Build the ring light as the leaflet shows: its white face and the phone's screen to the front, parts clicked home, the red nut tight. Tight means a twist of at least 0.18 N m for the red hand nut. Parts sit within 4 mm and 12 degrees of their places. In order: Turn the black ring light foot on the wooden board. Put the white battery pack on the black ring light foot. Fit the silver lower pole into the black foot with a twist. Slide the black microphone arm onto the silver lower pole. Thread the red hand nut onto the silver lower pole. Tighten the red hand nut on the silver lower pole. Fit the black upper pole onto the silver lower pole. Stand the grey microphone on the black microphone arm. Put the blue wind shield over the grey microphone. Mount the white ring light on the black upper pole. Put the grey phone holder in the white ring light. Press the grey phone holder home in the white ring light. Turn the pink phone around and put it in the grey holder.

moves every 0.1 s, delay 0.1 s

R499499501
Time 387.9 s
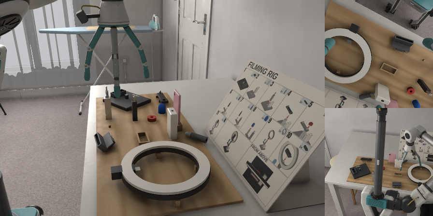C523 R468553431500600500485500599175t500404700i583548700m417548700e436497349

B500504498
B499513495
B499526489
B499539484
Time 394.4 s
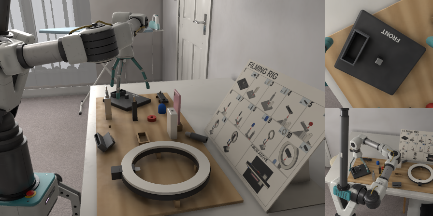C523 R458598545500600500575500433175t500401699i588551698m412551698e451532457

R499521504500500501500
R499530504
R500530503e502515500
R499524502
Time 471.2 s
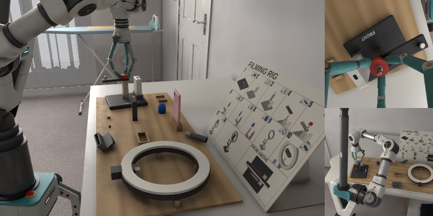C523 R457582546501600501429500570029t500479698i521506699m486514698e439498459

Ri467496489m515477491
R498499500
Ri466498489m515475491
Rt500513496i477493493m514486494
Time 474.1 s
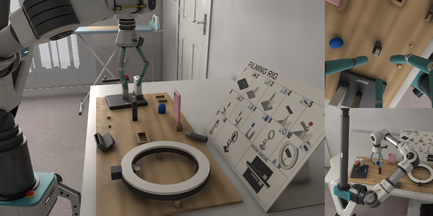C523 R468579500500600501401500484048t500470699i527515699m474515699e434509418

hold
hold
hold
hold
Rt500494500i494497501m505497501
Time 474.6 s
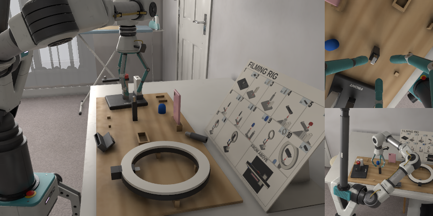C523 R468583498500600501402500478048t500470699i527515699m474515699e434512415

hold
Ri494497501m506496501
Ri493496500m507496500
Ri492496499m508495499
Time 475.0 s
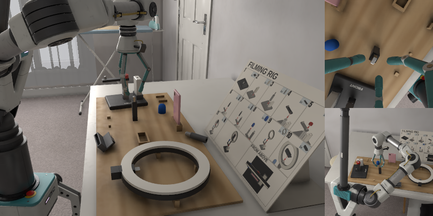C523 R468583498500600501402500479042t500464699i520511701m480511701e434512415

Ri492495499m508495499
Ri494496499m506496499
Ri496498500
hold
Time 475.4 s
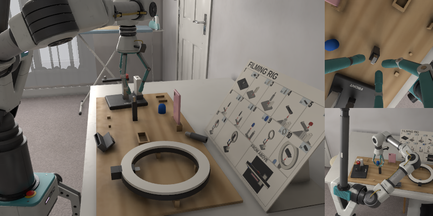C523 R468583498500600501402500479027t500464699i511506699m490506699e434512415

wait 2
R499507501
R499515501500499499500
R499522501
R499524501
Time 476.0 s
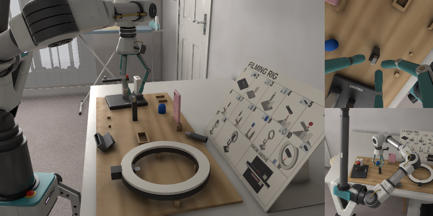C523 R468585498500600500402500478026t500464699i510506700m490505699e435513415

R498526501
R498526501e504512499
R499525501e503509499
R500522501e503508500
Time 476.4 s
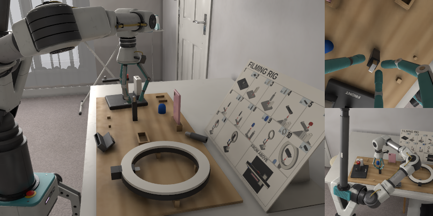C523 R468594498501600501403501478026t500464699i510506700m490505699e436516415

R501518501e504510501
R502513502
R501508501
R500503501
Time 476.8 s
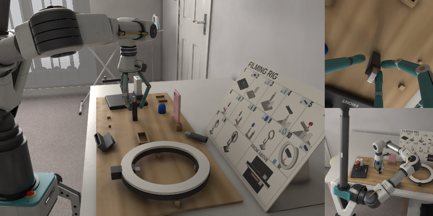C523 R469600498501600501403501478026t500464699i510506700m490505699e437519415

hold
hold
Rt500503500i497498500m502499500
Rt500505500i495497500m504498500
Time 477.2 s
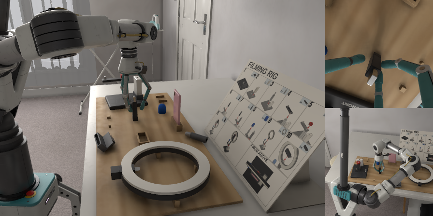C523 R469601498501600501403501478026t500464699i509506700m490505699e437519415

Rt500505500i495497500m504498500
Rt500505500i495497500m504498500
Rt500505500m504498500
Rt500505500i497498499m504498500
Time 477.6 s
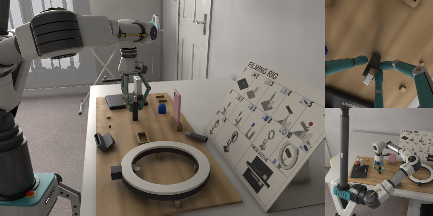C523 R469601498501600501403501478016t500470699i505503700m494503700e437519415

Rt500505500
Rt500513496i481489490m518490491
Rt500527490i464479478m534480479
Rt500538483i452472465m547473466
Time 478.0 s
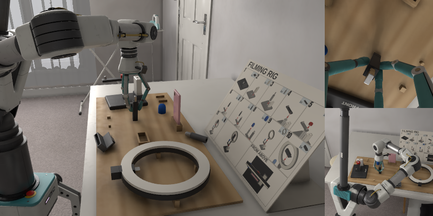C523 R469601498501600501403501478011t500475699i504502700m495502700e437519415

R499498501i453473466m546474467
R499493501t500536485
R500487502t500535486
R499478504500502499500
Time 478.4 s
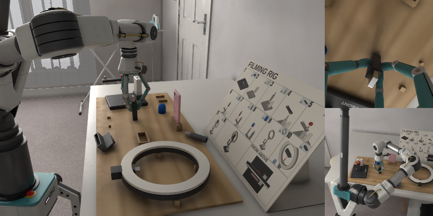C523 R469601498500600501403501478008t500478697i503503699m497503699e437519415

R498471508500505499500
R495464518500514500500
R492459529500523500500
R489458539499532501500
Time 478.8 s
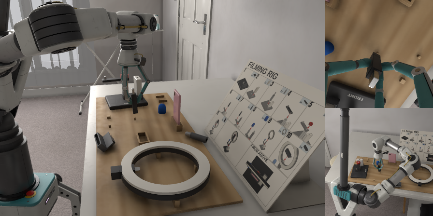C523 R469593500501600501401501483008t500478697i503503699m497503699e436515417

R487458545499536500500e503469539
R487460547500538500500e500469541
R487461548500539500500e498470541
R487463548500539501500e496471543
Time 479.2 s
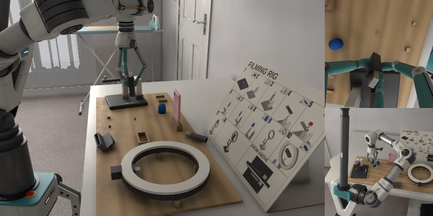C523 R465579513501600500402501522008t500478697i503503699m497503699e437505429

R486464549500539501500e495474543
R486465549500540500500e493475545
R486466549500540500500e492478545
R487469549500540500500e489478546
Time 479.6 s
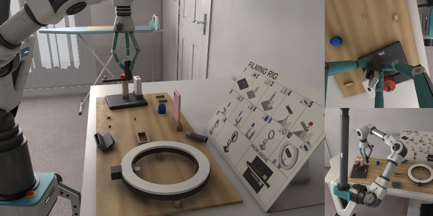C523 R461568529500600499422500562008t500478697i503503699m497503699e435495444

R487474547500538500500
R489487539500532500500
R492498528501523500500
R496505515501513500500
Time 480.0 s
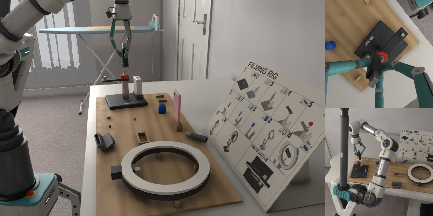C523 R457559545500600499455501589008t500478697i503503699m497503699e431488460

hold
hold
hold
hold
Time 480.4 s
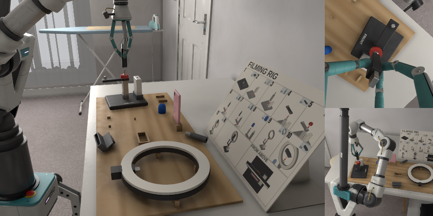C523 R456560548499600500466500594008t500478697i503503699m497503699e431488462

R498502500502500500500
R498504500505501501500
R498504499
R499503499
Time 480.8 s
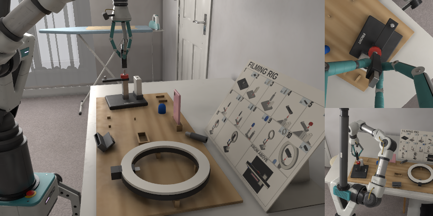C523 R456561548499600503466497594008t500478697i503503699m497503699e432488461

R499504501
R499505502
R499506501
R499506501
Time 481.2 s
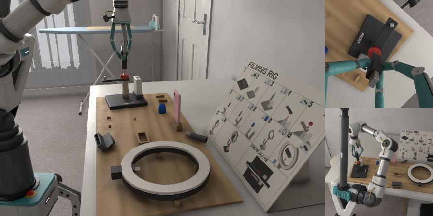C523 R456563548498600504467495594008t500478697i503503699m497503699e432489459

hold
hold
hold
hold
R499505501
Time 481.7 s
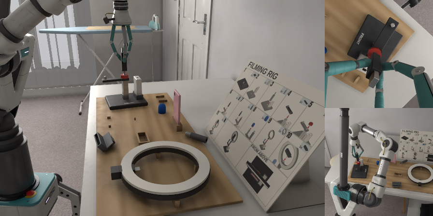C523 R456564548498600504467495594008t500478697i503503699m497503699e433490459

R499511501
R499517501
R499518501
R499516501
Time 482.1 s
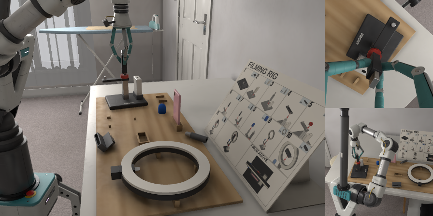C523 R456567548498600505467495594008t500479697i503503699m497503699e434491459

R499518501
R500518501
Rm545473468
hold
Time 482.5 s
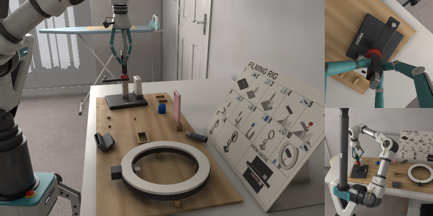C523 R456568548499600505467495594007t500479696i503503699m497503699e434491459

Ri453472467
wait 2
R500509501
R500502501
R500497501
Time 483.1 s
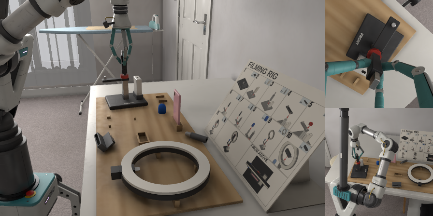C523 R456568548499600505467495594007t500479696i503503699m497503699e434492459

R499494501
hold
R498495501
hold
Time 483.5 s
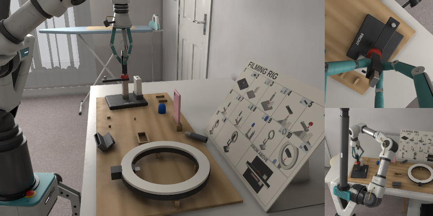C523 R456567548498600504467495594008t500478697i503503699m497503699e434491459

hold
Rt500486501i509505500m488506501
Rt500484500i512506500
Rt500484500
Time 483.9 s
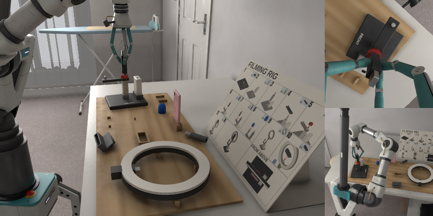C523 R456567548498600505466495594010t500476697i504503699m496503699e434491458

Rt500493501i508504501
Rt500500502
Rt500502502i501500500
hold
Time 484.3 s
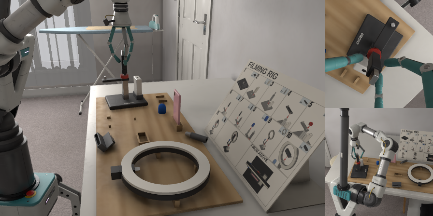C523 R456566548498600505467495594036t500461698i515509700m485508700e433491458

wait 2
R499500502
R499499504
R499492504
R499482502
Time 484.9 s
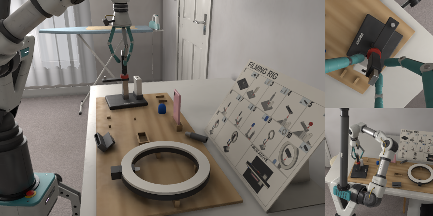C523 R456566548498600504467495594036t500463699i516509700m485508700e433491459

R499466500
R501455497500499500500
R508455488499492499500
R516463477498484498500
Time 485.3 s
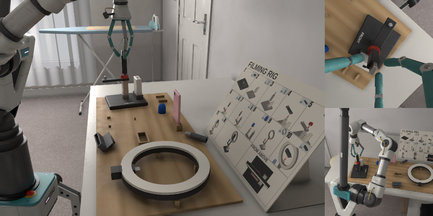C523 R456558548498600505466495594036t500463699i516509700m485508700e431488459

R525479465497475496500
R531494456497469496500
R534505453496466496500
R535510451496465496500
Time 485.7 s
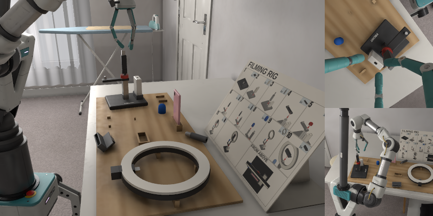C523 R463549538501600502445499583036t500463699i516509700m485508700e431488454

R535512452495464496500
R534513452495464496500e505514470
R534514452494464496500e504515470
R535514452494464496500e505517472
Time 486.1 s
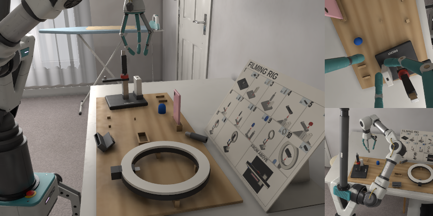C523 R475552522505600499416505555036t500463699i516508700m485508700e434493443

R534515452493464497500e504518472
R535516452493465498500
R535515452493465498500
R534515453493465498500
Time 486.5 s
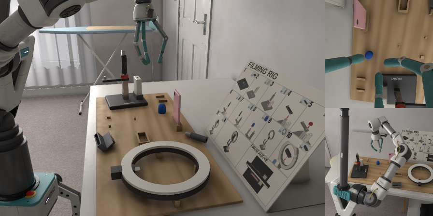C523 R488558505509599495402510516036t500463699i516508700m485508700e434498433

R534516453492465498500
R534518453491465499500
R534519453491465499500
R534520453491465499500
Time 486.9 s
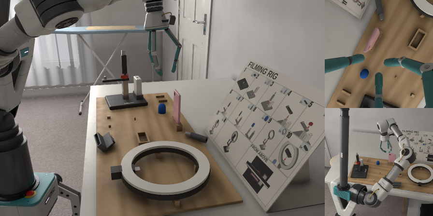C523 R500563489514599492404511476036t500463699i516508700m485508700e435504425

R534522453491465500500
R533524453491466500500
R532530456491468500500e502518486
R529537459491471500500
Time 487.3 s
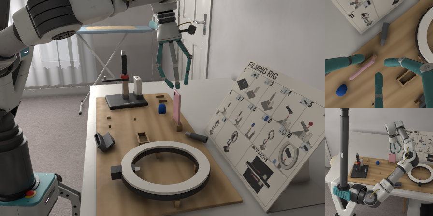C523 R512571472517598488421507439036t500463699i516508700m485508700e435510419

R521549471493479500500
R513559483496488500500
R507558492
R505547496
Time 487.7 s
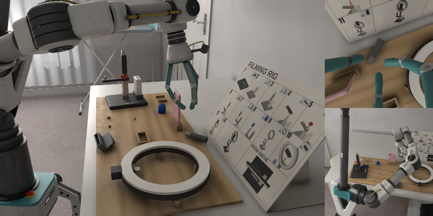C523 R520586461520597485440501420036t500463699i516508700m485508700e436517415

R502528498
hold
R499503501
hold
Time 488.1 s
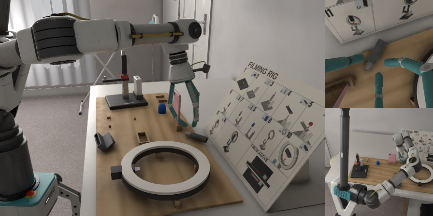C523 R522599460521597485441500420036t500463699i516508700m485508700e437523413

hold
R501509500
R502519498499500500500
R504527496
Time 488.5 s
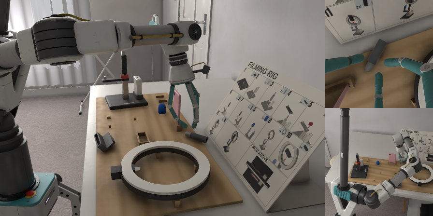C523 R522600460521597485441501420036t500463699i516508700m485508700e438523413

R505528496
R505522498
R504515500
R502508502
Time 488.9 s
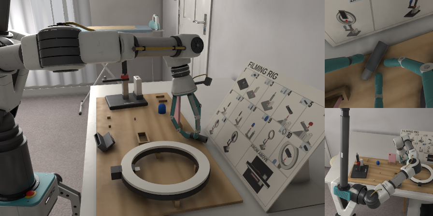C523 R524609458521597485441500420036t500463699i516508700m485508700e439527414

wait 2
Rm498500500
hold
Rm497500500
Rt500504500i495498500m503497500
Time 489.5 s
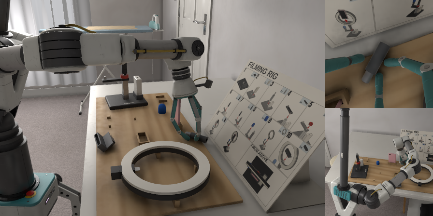C523 R524611458521597485441500420036t500463699i516508700m485509699e440529414

hold
Rt500504500i495498500
Rt500504500i496497500m503498500
Rt500504500i496497500m503498500
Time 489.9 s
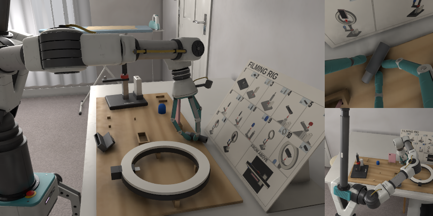C523 R524611458521597485441500420026t500467699i510506700m488507699e440529414

Rt500504500i496497500m503498500
Rt500504500i495498500m503498500
Rt500504501i495497500m503498501
Rt500499500m503498500
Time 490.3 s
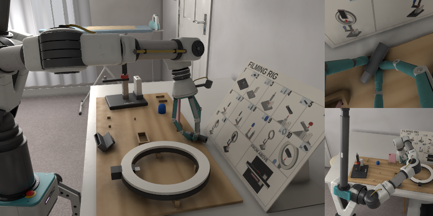C523 R525611458521597485441500420017t500472699i506504700m492504699e440529414

Rm504498500
Rt500508498i491494496m508495497
Rt500525493i473484485m525486487
R499495501t500538487i458475472m540477474
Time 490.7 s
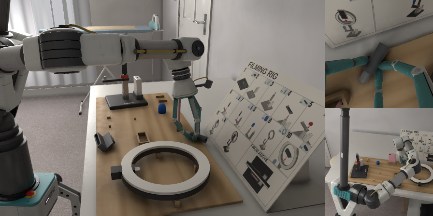C523 R525611458521597485441500420013t500472699i504503700m495503700e440529414

R499488501t500541483i454472466m545474468
R498474501t500539484i455472467
R494458502501500500500m544474469
R486446504504501502500e490479494
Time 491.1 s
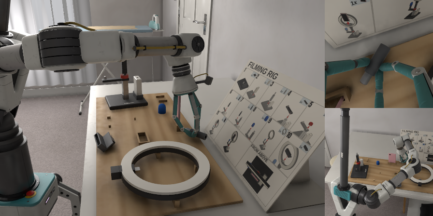C523 R524606458521597485441500419010t500476698i502504699m496503699e439527414

R475439506508502504500e487479488
R463441509512503506500e483482481
R452449512516504509500e480490474
R445459514518505511500
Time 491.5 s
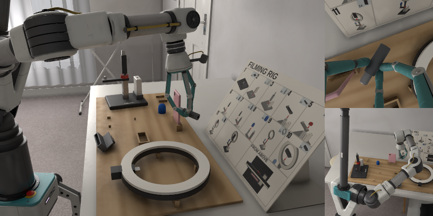C523 R516588461516598494439505421010t500476698i502504699m496503699e435520411

R440468515520505512500
R437476516520505513500
R435483517521505514500
R436487520521506515500e477519467
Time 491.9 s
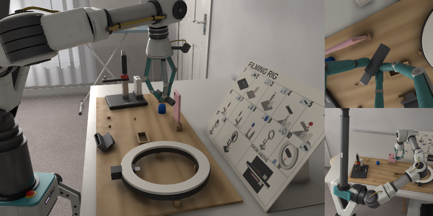C523 R495578467504599515433514427010t500476698i502504699m496503699e427520400

R437488524521506516500e479520471
R440489530521506517500e481520475
R443489534522505518500
R447490540522505518500
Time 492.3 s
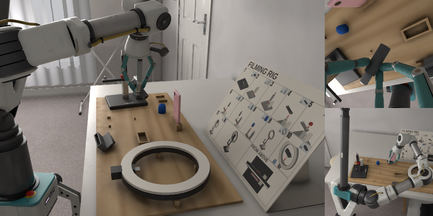C523 R474573477489592538426518436010t500476698i502504699m496503699e420525389

R451490544521504518500
R455490549520504518500
R459490552520504519500
R464491556520503519500e506524501
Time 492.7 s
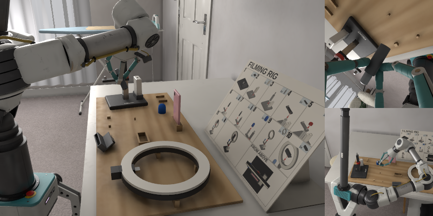C523 R457569493475576559419517444010t500476698i502504700m496503699e417532385

R468492559519503519500
R470493562519502519500
R471494563518502519500
R472497563518502519500
